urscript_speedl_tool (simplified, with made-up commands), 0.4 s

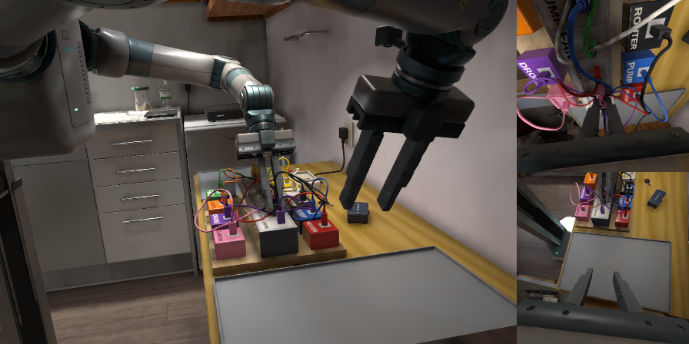R 137 189 520, -25 90 36, 96 18 21, 46. L 19 300 819, 11 82 -57, 98 0 19, 14. Base. Camera 400, -2 26 96, 100 6 0

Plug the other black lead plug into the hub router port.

right: speedl(in_tool([0.001, -0.001, 0.000, 0.00, 0.00, 0.00]), a=5)
right: rq_move(163)
left: speedl(in_tool([0.012, -0.001, 0.017, 0.00, 0.00, 0.00]), a=5)
left: rq_move(254)
set_base([0.000, 0.000, 0.000])
